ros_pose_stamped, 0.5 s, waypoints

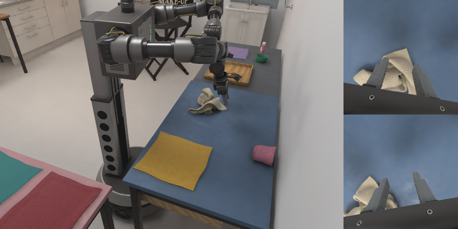R 576 -43 974, 34 6 -94, -1 -100 -7, 46. L 540 121 989, 38 1 -93, 6 -100 2, 46. Base. Camera 520 -1172 1668, -16 79 -59, 98 22 2
right_pose: {position: {x: 0.5755, y: -0.0428, z: 0.9739}, orientation: {x: -0.985, y: 0.010, z: -0.170, w: 0.034}}
right_gripper: {position: 0.0458}
left_pose: {position: {x: 0.5396, y: 0.1210, z: 0.9894}, orientation: {x: 0.981, y: 0.031, z: 0.192, w: 0.002}}
left_gripper: {position: 0.0464}
base: {forward: 0.0000, left: 0.0000, turn_left: 0.000}

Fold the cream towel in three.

right_pose: {position: {x: 0.5103, y: -0.0207, z: 0.9705}, orientation: {x: -0.968, y: 0.217, z: -0.122, w: 0.044}}
left_pose: {position: {x: 0.5623, y: 0.1112, z: 0.9769}, orientation: {x: 0.965, y: -0.226, z: 0.133, w: -0.027}}
left_gripper: {position: 0.0434}
base: {forward: -0.0002, left: 0.0000, turn_left: 0.000}
